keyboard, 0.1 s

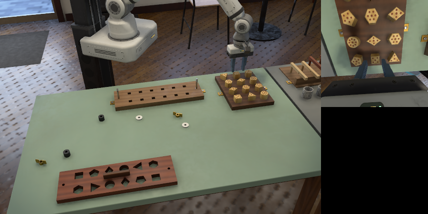R 334 792 1283, 0 100 0, -99 0 -17, 40. Base. Camera 1642, -3 62 79, 100 4 0

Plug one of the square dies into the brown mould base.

> f1
